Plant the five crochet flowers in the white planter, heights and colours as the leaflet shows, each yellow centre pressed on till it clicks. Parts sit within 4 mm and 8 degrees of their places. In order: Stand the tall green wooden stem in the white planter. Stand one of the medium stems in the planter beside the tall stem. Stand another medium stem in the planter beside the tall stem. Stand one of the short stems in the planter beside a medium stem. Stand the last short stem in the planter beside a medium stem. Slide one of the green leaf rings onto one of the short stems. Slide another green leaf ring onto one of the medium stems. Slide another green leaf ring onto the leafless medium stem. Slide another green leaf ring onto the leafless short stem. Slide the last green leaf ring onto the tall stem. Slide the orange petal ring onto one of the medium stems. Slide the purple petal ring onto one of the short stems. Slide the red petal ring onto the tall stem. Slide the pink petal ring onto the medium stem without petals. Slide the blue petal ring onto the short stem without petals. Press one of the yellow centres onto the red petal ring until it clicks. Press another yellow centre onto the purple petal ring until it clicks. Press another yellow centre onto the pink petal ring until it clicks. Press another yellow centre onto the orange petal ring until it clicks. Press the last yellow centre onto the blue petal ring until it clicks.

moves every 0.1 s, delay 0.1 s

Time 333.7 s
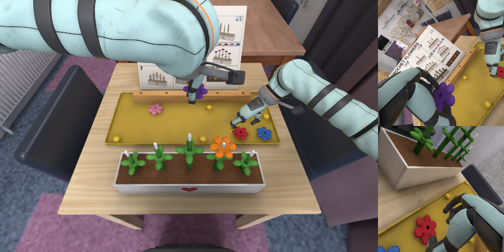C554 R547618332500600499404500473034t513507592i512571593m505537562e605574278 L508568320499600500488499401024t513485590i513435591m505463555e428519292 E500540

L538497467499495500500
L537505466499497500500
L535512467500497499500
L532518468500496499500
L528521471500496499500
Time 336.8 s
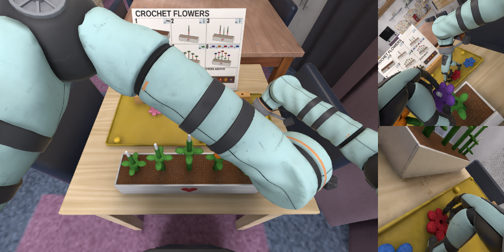C554 R547630332500600500403500474033t513508592i513570592m505537562e602580277 L538593293507600502499502400024t513485590i513435591m505463555e470521290 E500540

hold
L499499499t501497500m500499499
Rt500503499i500498499
Rt501508499i501492499 Lt500499500i500501500m500501500
Rt501511499i501488499 L499498499t499500500i500499500m500501501
Rt501506499i501490500 L499497499t498501500i500498500
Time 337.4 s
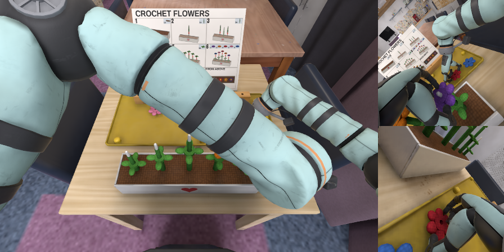C554 R547630332500600500403500474029t513511591i513568592m505537562e602580277 L538593293507600502499502400024t513486590i513435591m505463554e469521290 E500540

Rt500501499i500499499 L499496499t499502500i500498500
Rt500503499i500498499m500500497 L499491499t499503500i500497500
Rt500504499 L499485500t500505501i499496501m500500501
Rt500505499i500496499 L498479501t501504501m500500504
Rm500500497 L495474503500502500500t501503501m500500505
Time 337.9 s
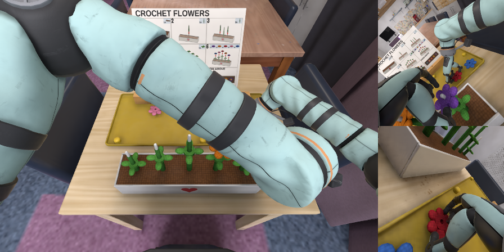C554 R547630332500600500403500474025t513513591i513566591m505537560e602580277 L538589293507600502499502400029t512489591i513431591m505463555e469518290 E500540

L488475509500508502500i500499501m500500505e475497507
L482477516501513503500
Rm500500497 L478479522501516504500m500500502
L475479524501517504500
L472484525500518504500m500500501
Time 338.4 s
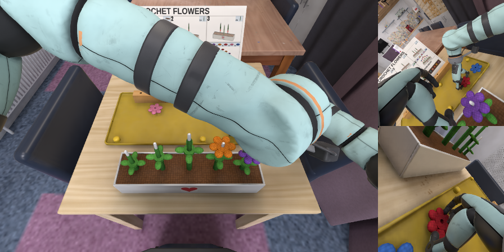C554 R547629332500600500403500474025t513514590i513565591m505537557e603579277 L531576300503600502482503402033t513492592i513429593m505464561e454515292 E500540

L471489527501517504500
R499494499 L474497524502517504500
R499490499 L478504520503517504500
R499486498 L479509518504517503500
R498482497 L479514518504517502500
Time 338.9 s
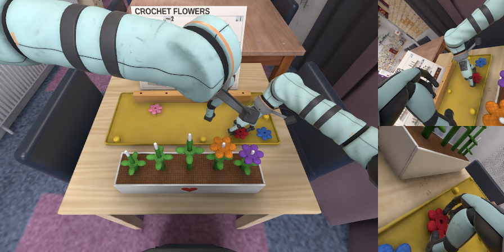C554 R547627331500600500403500474024t513514590i513565591m505537555e603578277 L517573314497600505450502413033t513492592i513429593m505464562e432524294 E500540

R492475493500504500500 L478518519504517502500
R485468487500508500500 L476521521504517502500
R481463482500511500500 L475522521505517502500
R478459480500512501500 L476521521505517502500
R477457479500513501500 L476522521504518502500
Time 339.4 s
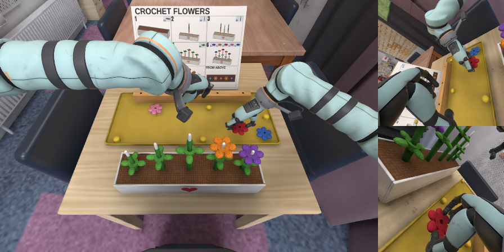C554 R541613326501600500401501485024t513514590i513565591m505537555e609572275 L504583325496599514425506434033t513492592i513429593m505464562e415540292 E500540

R477456479499513500500 L476522522504518502500
R476456479499513500500 L476522522505517502500
R476457479499513501500 L476522521505517503500
R476457479500512501500 L476522521504517503500
R476456479500512501500 L476521521504517502500
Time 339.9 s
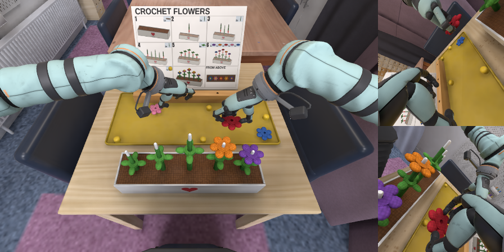C554 R529590315501600500401501510024t513514590i513565591m505537555e612560277 L491596338497597523407506463033t513492592i513429593m505464562e406550287 E500540

R477457479499513501500 L476521521505518502500
R477458479499514500500 L476522521505518503500
R475464478500513500500 L476522522505517503500
R473472476500513501500 L477521522505517503500
R471482474499512501500 L478520520504516502500
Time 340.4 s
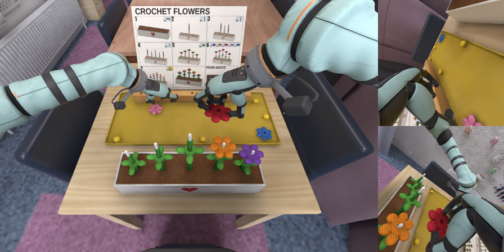C554 R516568304501600501406501534024t513514590i513565591m505537555e607542283 L478609351502595530400503496033t513492592i513429593m505464562e405560286 E500540

R471490474499510501500 L481518517504514502500
R478495479500507501500 L486512512504510502500
R486498486500504501500 L492506506502506502500
R494499493 L497502502501503501500
hold
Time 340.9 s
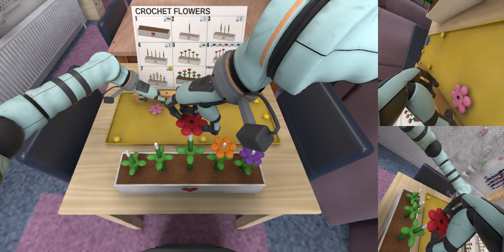C554 R503563293500600500413500550024t513514590i513565591m505537555e596532289 L470618360507594534402500519033t513492592i513429593m505464562e412567287 E500540

R501499499500500500500
hold
hold
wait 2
L501498498
hold
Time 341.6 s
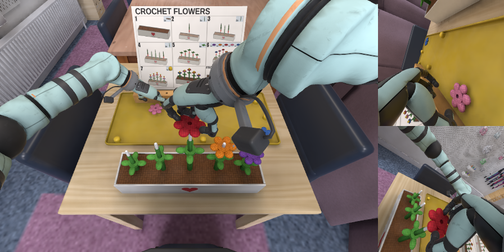C554 R503563292500600500413500550024t513514590i513565591m505537555e595532289 L469618360507594535402500520033t513492592i513429593m505464562e412567287 E500540

hold
R500502498502499500500 L500503499
R501506498503498500500 L501509499
R501510499 L501514498
R501512499 L501517498
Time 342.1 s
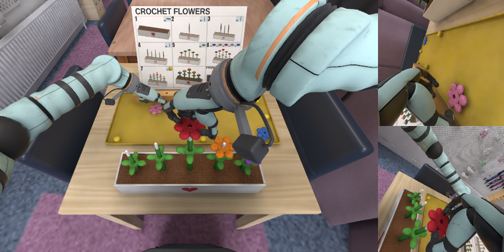C554 R503565292500600502412499548024t513514590i513565591m505537555e596533289 L469621360507594535402500520033t513492592i513429593m505464562e412568287 E500540

R500511499 L501515499
R500508499 L500511499
R500507499 L500506498
R500509498 L500503499
R500509498 L500501499
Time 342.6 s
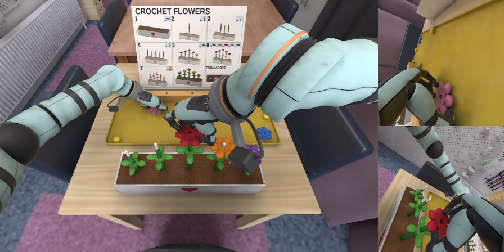C554 R503571292500600502412499548024t513514590i513565591m505537555e596537290 L470628360507594535402500520033t513492592i513429593m505464562e415573287 E500540

R500507499t501503500m500501499
R500504500 L500501499
hold
Lt500501501
hold
Ri500497499 Lt501497499i501503499
Rt500501500i500499500 Lt501492499i501509499
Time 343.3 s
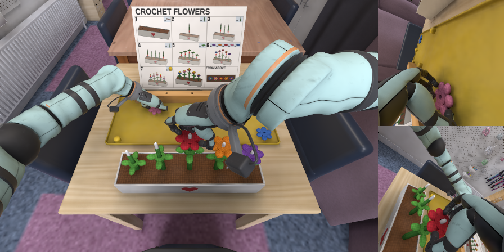C554 R503575293500600502412499548024t513514591i513565591m505538554e596540290 L470628360507593535402500519033t512492592i512429592m505464562e415573287 E500540

R500498499t500499500i500501500 Lt502488499i502512499
R500497499t500498500i500502500 Lt501493499i501510500
R500496499i500502500 Lt500499500i500501500
R500492499t499497500i500503500 Lt500497499i501503499m500500498
R500486500t499496501i499504501m500499503 L499500499m500500497
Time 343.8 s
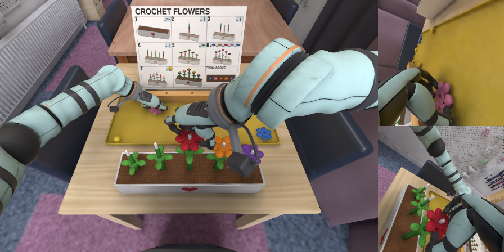C554 R503574292500600502412499548027t513513591i513566591m505538554e596539290 L470628360507593535402500519025t513487591i513435592m505464562e415573287 E500540

R502480501m500500505 L500496499
R506479503501502499500t500497501m500500505 L500491498m500500497
R513488506501508500500i500501501m500500505 L500486498
R519500509500514500500m500499504 L501482496500501500500
R524507512499517500500 L504476487499502501500m500500497
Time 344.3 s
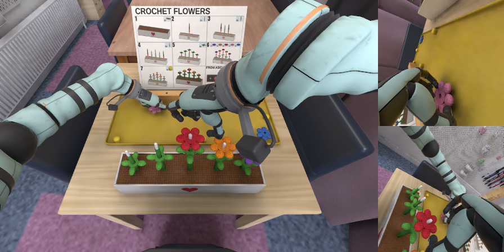C554 R506566294500600503415499553033t513508592i512570592m505537560e599533288 L470626360507594535402500519025t513487591i514434591m505463558e414572287 E500540

R527509515500518500500 L506471478497503501500i500504499
R527509515500517500500e518506488 L508468470495505501500e485480498
R526509514500517500500e516505488 L510465465494505502500
R527510514500518499500e514504489 L510463464494505502500
R527511514500518499500 L510463464493506502500
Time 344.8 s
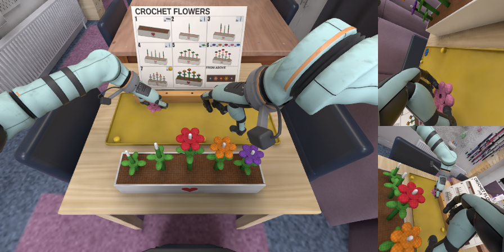C554 R520572303501600502437499578033t513508592i513571593m505536562e609534281 L473611347506595529403498526025t513487591i513435591m505463555e405562285 E500540

R527513515500517500500 L510463464493506502500
R526514515500517500500 L510463464493505502500t500496499i500504499m500499499
R525516514500518499500 L511463464493505501500
R523516513500518499500 L510463464493506501500
R521516511501518500500 L510463464493506502500
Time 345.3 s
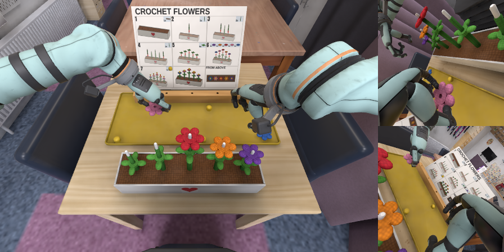C554 R534580311501600500466500594033t513508592i513571593m505536562e615536275 L479591328505598518406498535024t513486590i513435591m505463554e400550284 E500540

R520517510501518500500 L510464463493506502500
R519518510500517500500 L509468460493506502500
R519519510500517500500 L508474457493506503500
R519520510500518499500 L506483457493505502500e499486498
R519522511500518499500 L503491459494505502500
